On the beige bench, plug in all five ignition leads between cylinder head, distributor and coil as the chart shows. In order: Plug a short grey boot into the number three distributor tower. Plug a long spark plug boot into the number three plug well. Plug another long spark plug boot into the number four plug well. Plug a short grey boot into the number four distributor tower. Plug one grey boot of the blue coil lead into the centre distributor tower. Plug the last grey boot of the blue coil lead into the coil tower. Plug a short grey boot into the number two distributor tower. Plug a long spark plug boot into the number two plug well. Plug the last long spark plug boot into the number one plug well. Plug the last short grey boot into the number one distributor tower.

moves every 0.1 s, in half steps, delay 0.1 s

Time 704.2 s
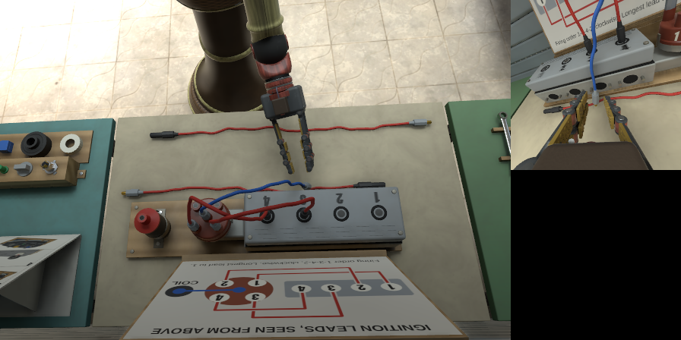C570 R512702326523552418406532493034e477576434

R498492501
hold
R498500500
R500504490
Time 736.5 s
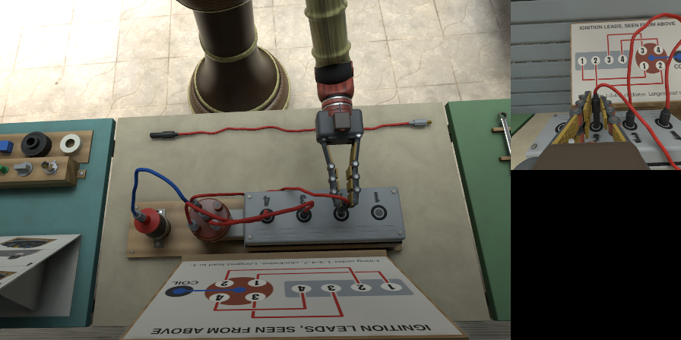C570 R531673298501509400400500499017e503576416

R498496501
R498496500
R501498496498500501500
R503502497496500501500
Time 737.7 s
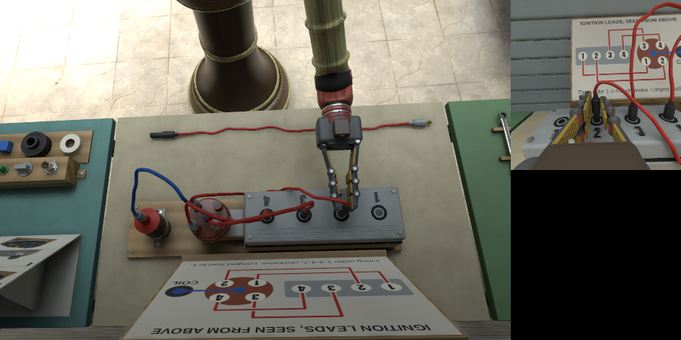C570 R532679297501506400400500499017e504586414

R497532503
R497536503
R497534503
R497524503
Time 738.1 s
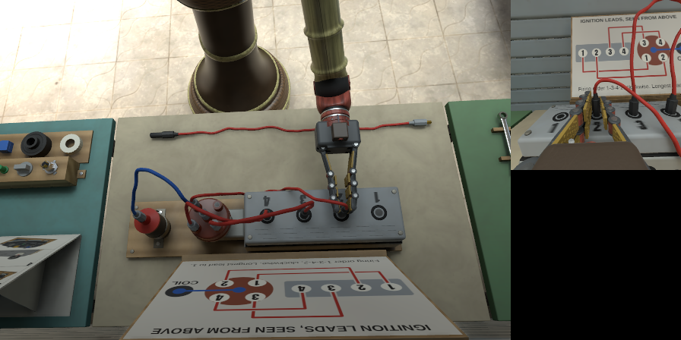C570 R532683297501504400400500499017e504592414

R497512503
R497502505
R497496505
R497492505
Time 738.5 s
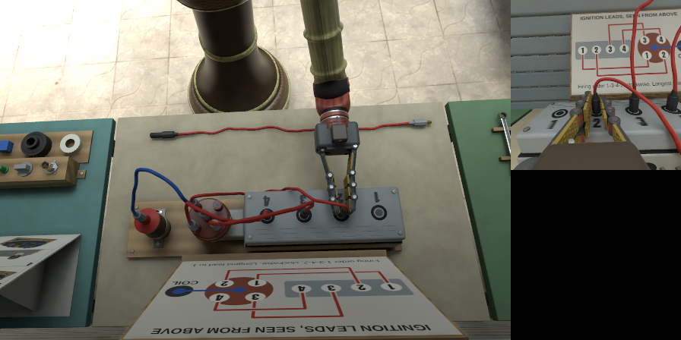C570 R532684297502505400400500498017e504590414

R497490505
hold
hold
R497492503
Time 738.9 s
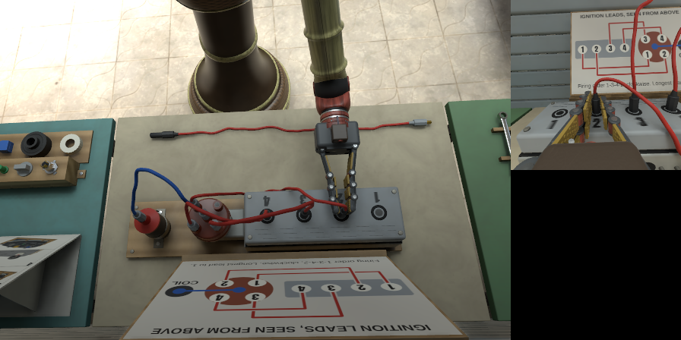C570 R532684297502506400400500498017e504589414

R497496503500500500510
hold
hold
hold
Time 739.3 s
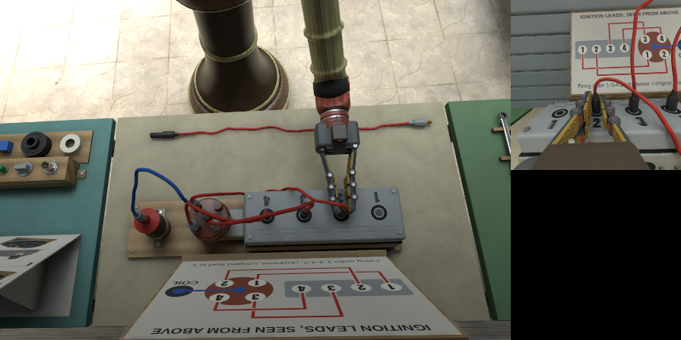C570 R532684297502506400400500498018e504589414

hold
hold
hold
Re498522508
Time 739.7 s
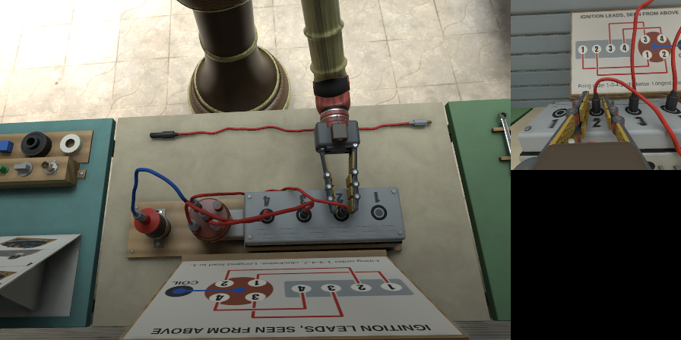C570 R532684297502506400400500498027e504589414

hold
R497496503
hold
Re484542533
hold
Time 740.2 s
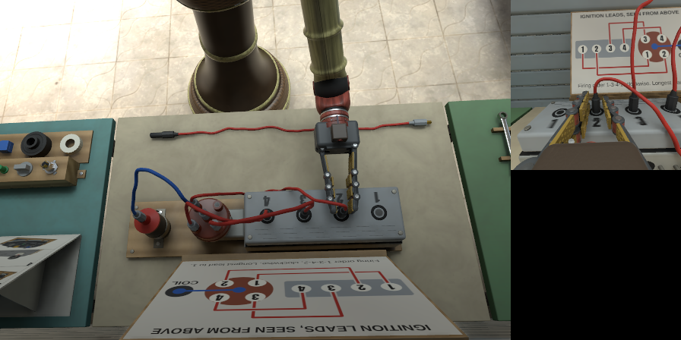C570 R532684297502506400400500498027e503590415

Re482544533
Re481544534
R494492507502500500500
R484486523505500503500
R473476534512498509500
R462472536518496517500
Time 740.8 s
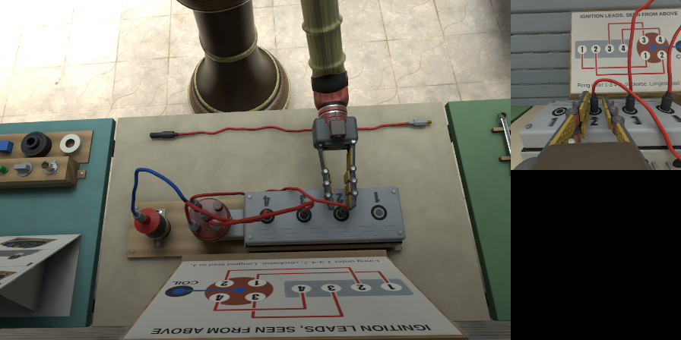C570 R529682302502511401400496497027e502582416

R453466530524494520500
R446470528527492523500
R444468527527490525500
R437470528526488527500
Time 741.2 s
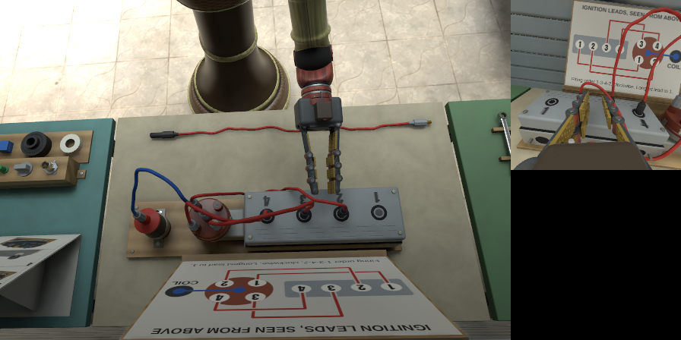C570 R519676308505529405403480489027e494562417

R433472531524488527500
R430474532525488525500
R428478534525486525500
R424478533524486527500
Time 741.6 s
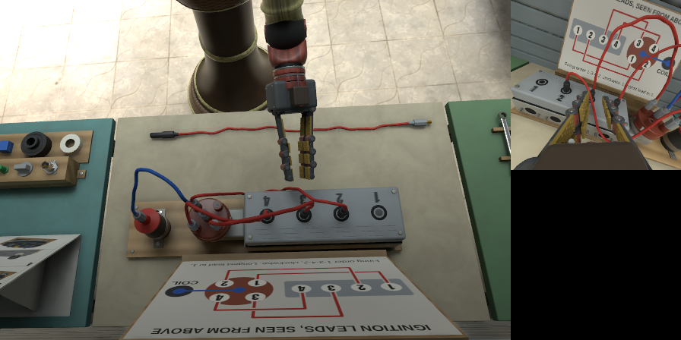C570 R505670314507547412410465475027e483545420

R421486534526486527500
R421490534525484525500
R421494536525482523500
R420498538525482523500
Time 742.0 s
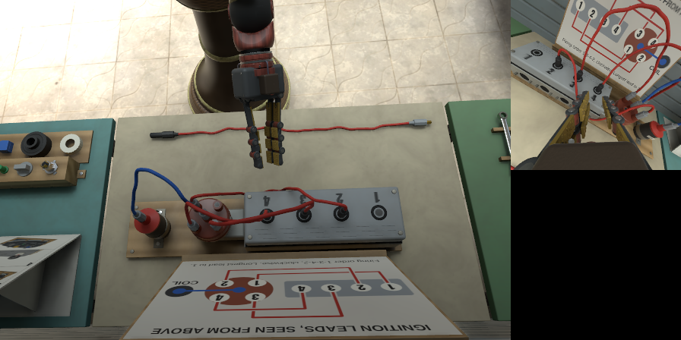C570 R488669321507563422422455457027e472533423

R420502538525482523500
R422508540525482523500
R424512541526480521500
R426516539526480521500
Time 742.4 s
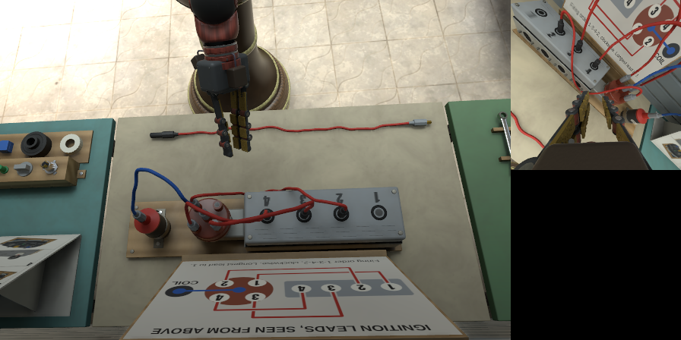C570 R472671329505577436437453438027e462527425

R426522539526480521500
R430524540526478519500
R433526539525478516500
R435530539525478516500
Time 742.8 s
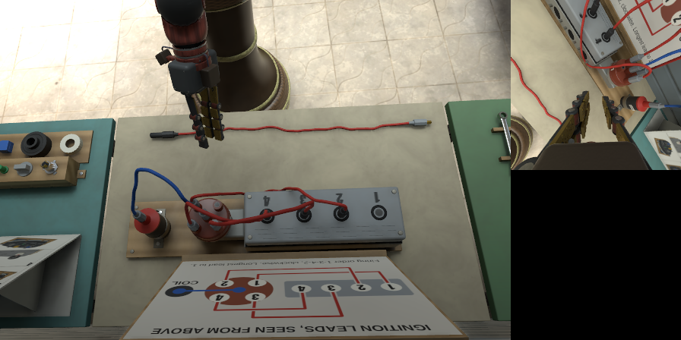C570 R457676337502588452455458421027e454525424

R435534539527478515500
R437536538528478513500
R441538537528476511500
R444538535528476511500
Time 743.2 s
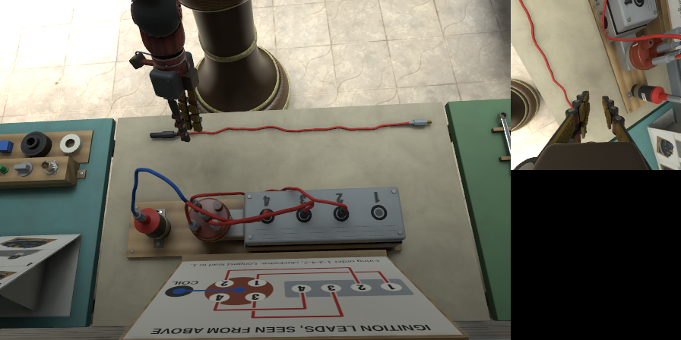C570 R444685345499595470474471408027e447527416

R445540538526476511500
R450544537526476511500
R456546534526476511500
R464544530524478510500
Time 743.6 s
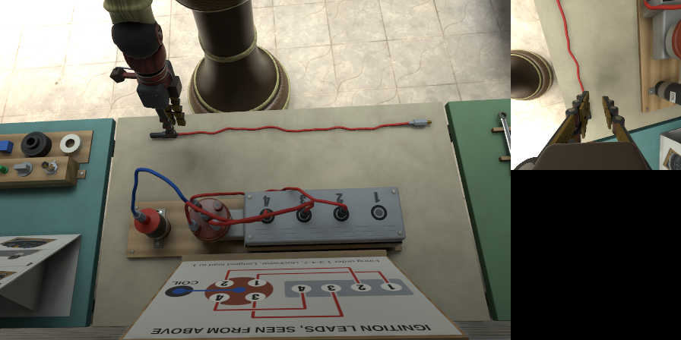C570 R432695352495599489493489401027e441535411

R471542524521482507500
R479538517513490505500
R489528512508496502500
R496512507
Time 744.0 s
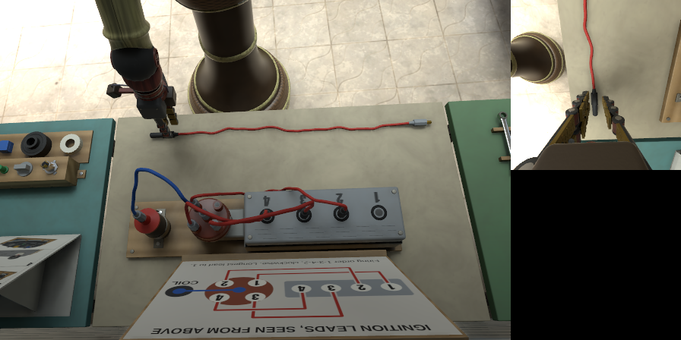C570 R427704356492600500502501400027e439543407

hold
Re509520523
hold
hold
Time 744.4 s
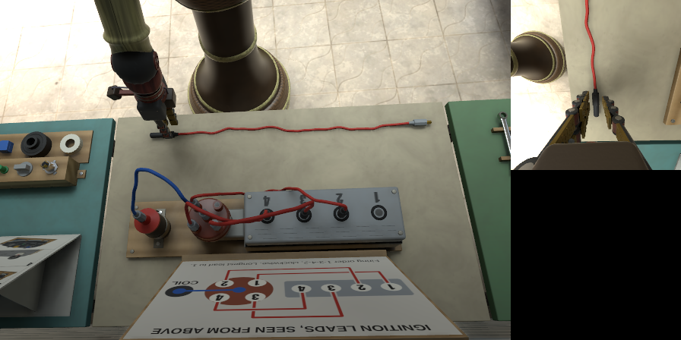C570 R427704356492600501502501400027e439544406

hold
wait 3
R503494505
R505494505
hold
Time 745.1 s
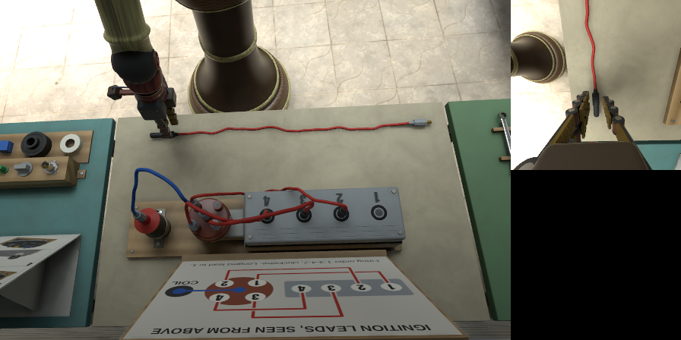C570 R428704356492600500502501400027e439543407

hold
hold
R500506502
R499516504498502501500
R499528504
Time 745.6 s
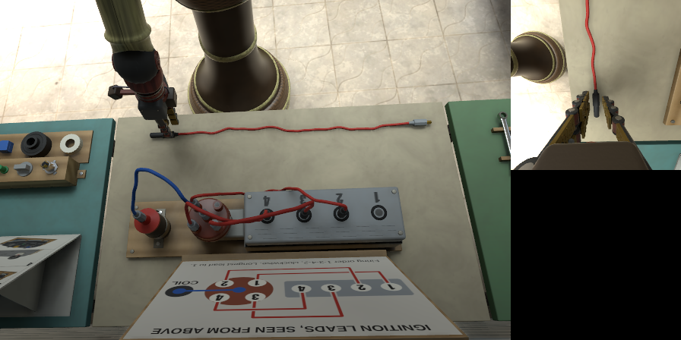C570 R427705356492600500502501400027e439545406

R499532504
R497526503
R498514501
R501506502
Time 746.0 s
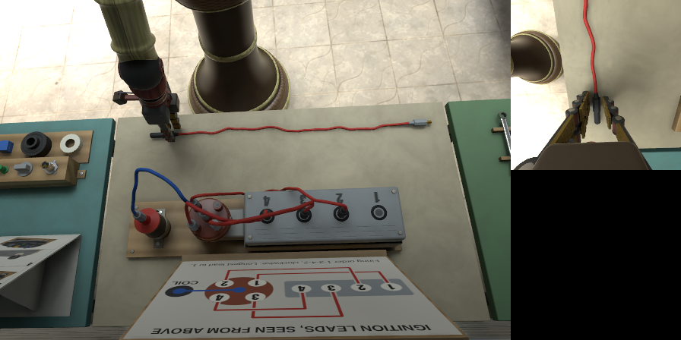C570 R427712356491600500502500400027e439550404

R503500505
hold
R501496502500500500473
R500496502
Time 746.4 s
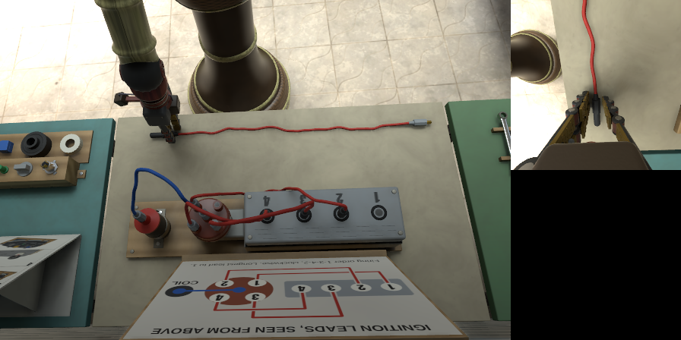C570 R427713356491600500502500400027e439550404

R500496502
hold
hold
hold
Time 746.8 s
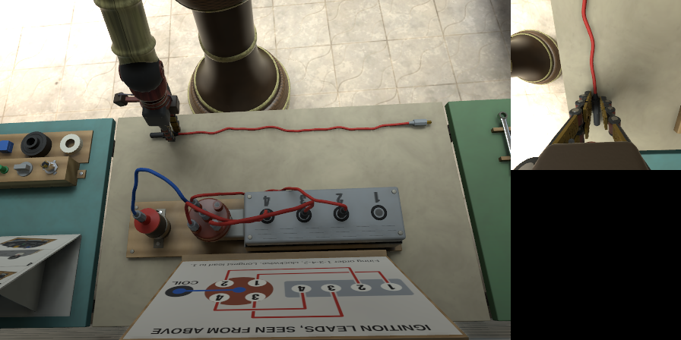C570 R427713356491600500502500400017e439550404

hold
hold
R501492502
R504470501496502501500
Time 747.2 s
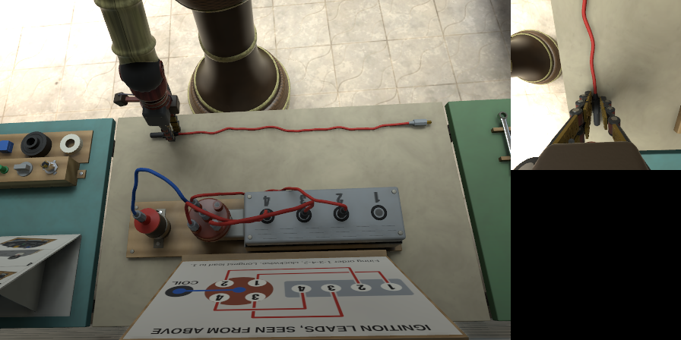C570 R427713356491600500502500400017e439550404

R507442498492504500500
R510416494486510499500
R515404491481518495500
R520398486477520494500
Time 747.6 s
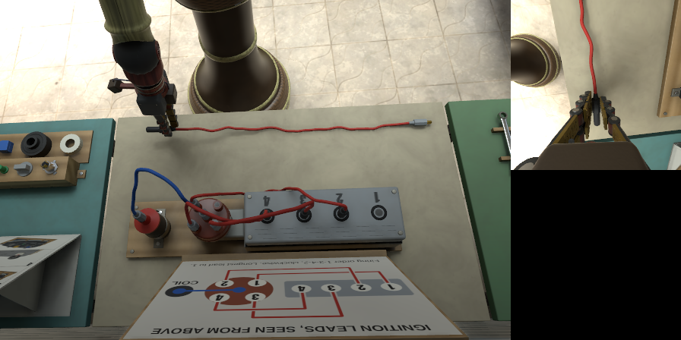C570 R429697355492599490494489401017e440535411

R525396482475520494500
R531396477473520493500
R533398475473518493500
R537398476473516491500
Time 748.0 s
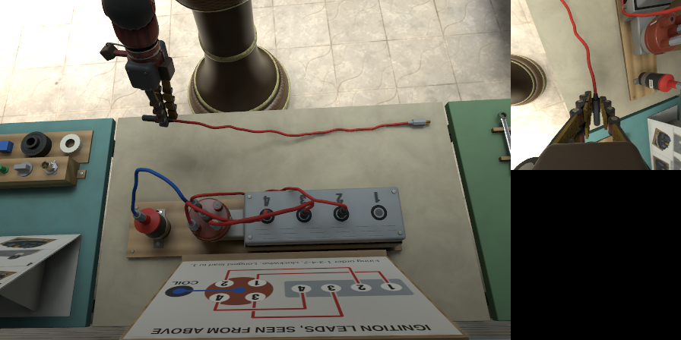C570 R435675350494595471478470407017e444519424

R539402477473516491500
R536416480475514492500
R533432483479510493500
R531438483481508493500
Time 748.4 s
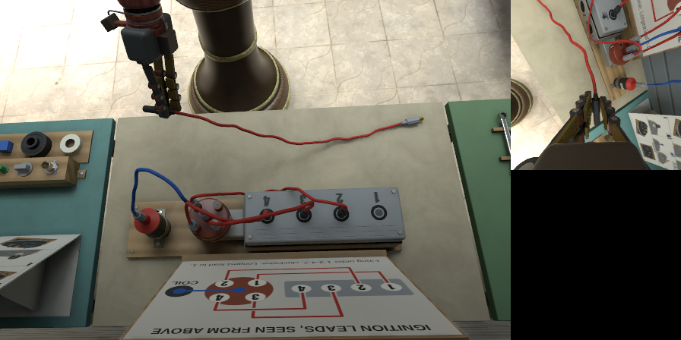C570 R442657345497589455467456416017e448509436

R533436482481510493500
R540428479480512491500
R547424479478512490500
R551420478474512487500
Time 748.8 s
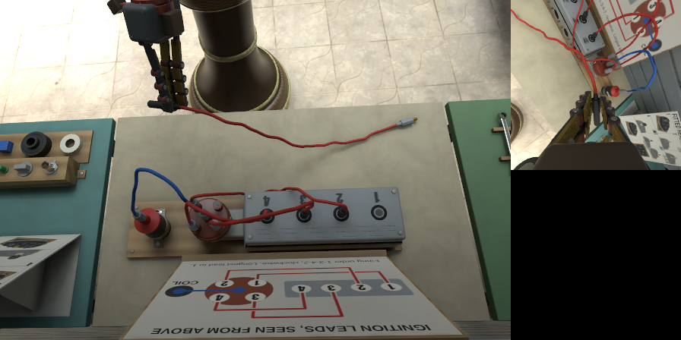C570 R450642340499581442457447427017e451505447

R558420475475514485500
R563420470473512483500
R568420467474510481500
R574424469474510479500
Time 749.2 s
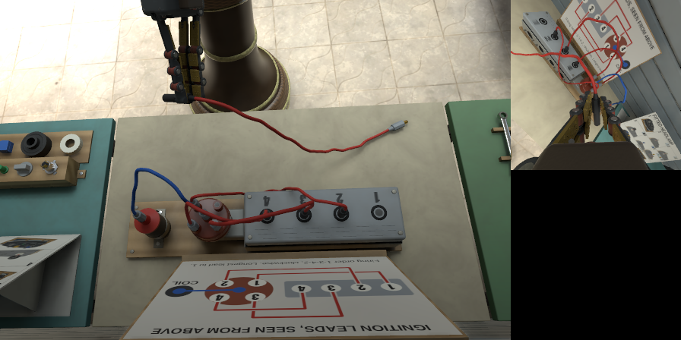C570 R464625334502569427444441442017e456500455

R575432471476508480500
R563450479482504483500
R549466483487502486500
R543472486488502489500
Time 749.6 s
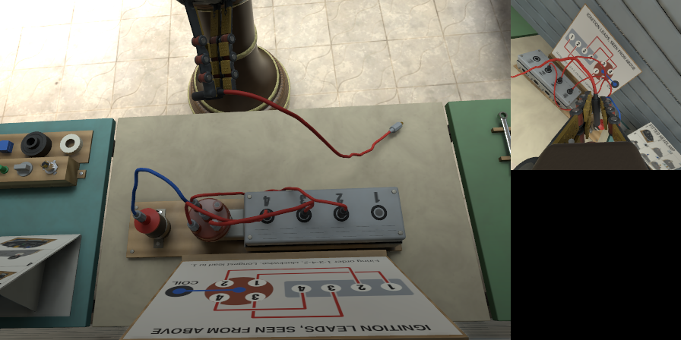C570 R478614328507558419434441453017e460499457

R543474486490502489500
R547480487491502487500
R548486487491502487500
R552488488491502487500
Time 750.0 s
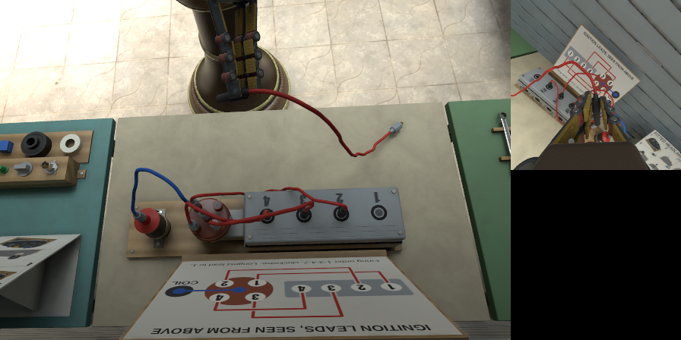C570 R488611325510551415428444458017e464501456

R560490484491502485500
R577502482490502483500
R592516480491504479500
R596530479491506479500
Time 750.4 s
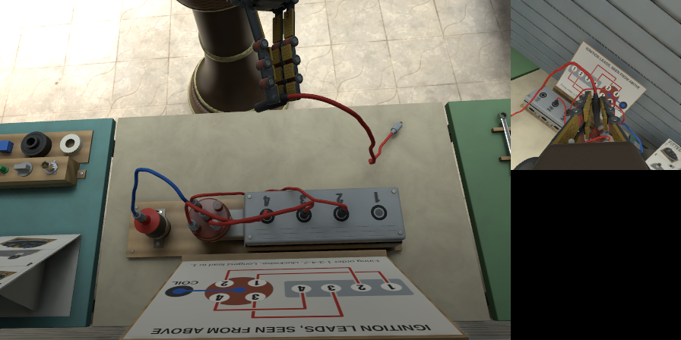C570 R505612321513544411421451464017e471505451

R592542480491504479500
R585554482493506480500
R578560484493506480500
R571568487493508480500
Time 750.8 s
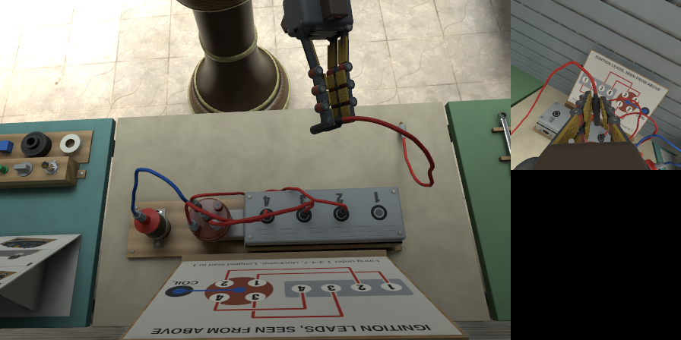C570 R522622317514539409413460470017e481514443

R565574485493508480500
R560578482493510480500
R556582481493510480500
R550584480490510481500
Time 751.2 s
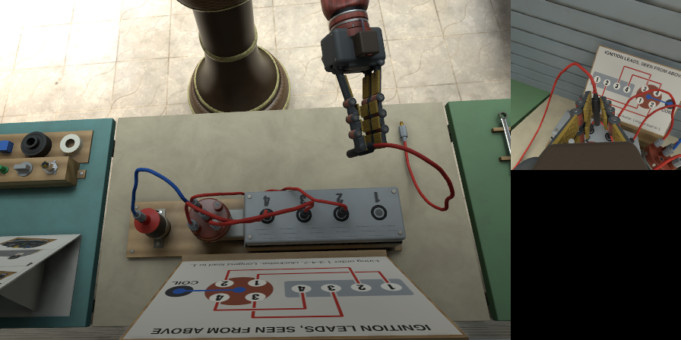C570 R539641312512531406406474479017e497536432

R545582478488512481500
R536576478488512481500
R531572477488510481500
R523566473486510482500
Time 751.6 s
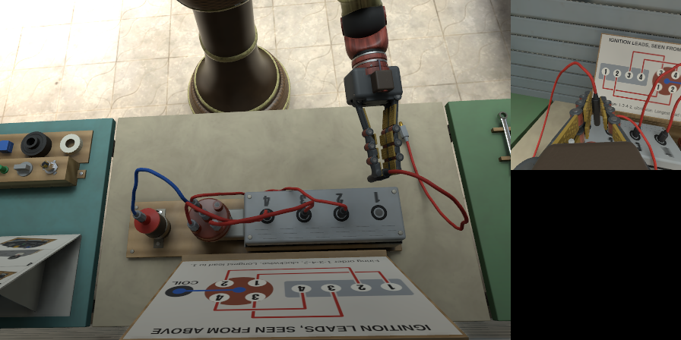C570 R549658306508522403401487489017e507558425

R516560469484512482500
R512552468484510482500
R508542469487506486500
R502528476492504492500
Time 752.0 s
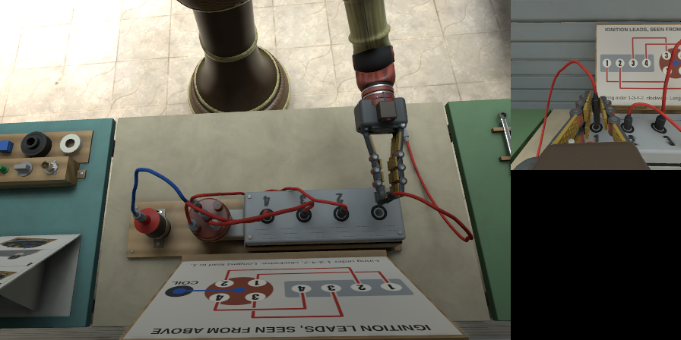C570 R553671299502511401400498498017e513580421

R497508487
R494496499499500498500
hold
hold
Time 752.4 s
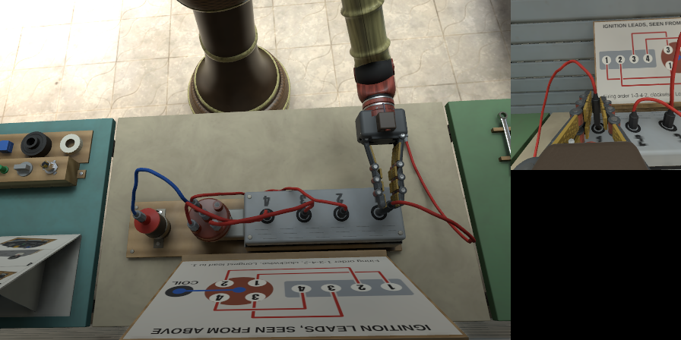C570 R553672297502509400400500498017e513584421

hold
hold
hold
hold
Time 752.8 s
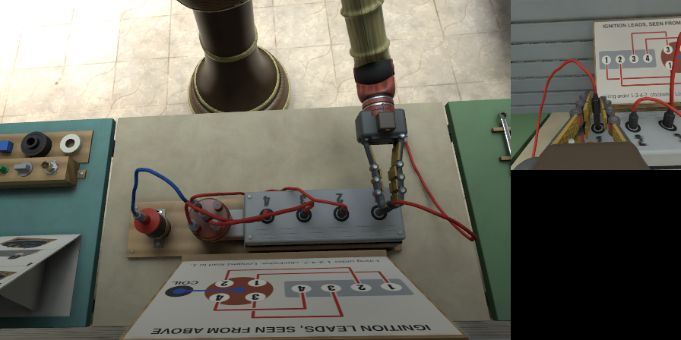C570 R553673297502509400400500498017e513584420

hold
R493494502
R491494502
hold
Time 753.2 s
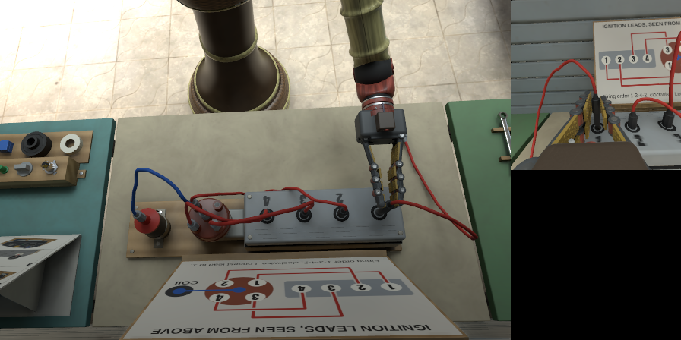C570 R552672297502509400400500498017e512583420

hold
hold
R497500505496500499500
R494502507495500497500
R495506505
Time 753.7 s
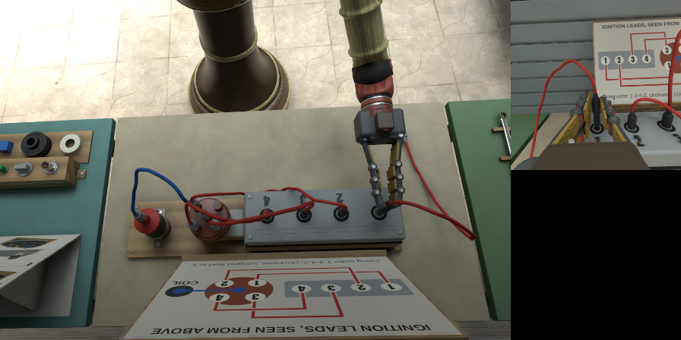C570 R552673297502509400400500499017e512584420

R496506501498500500500
R497510503
R497514503
R497520503
